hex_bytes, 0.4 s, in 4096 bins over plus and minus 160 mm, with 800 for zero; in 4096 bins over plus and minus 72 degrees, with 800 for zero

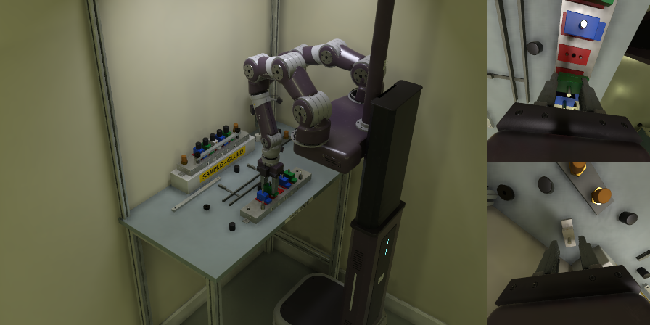R 73 1309 2235, 0 100 -1, 30 -1 -96, 38. L 99 1311 1765, 0 100 0, 78 1 -63, 41. Base. Camera 1382, 0 56 83, 100 0 0

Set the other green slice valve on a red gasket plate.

800800800800800800975800804867800800800FC3800800800
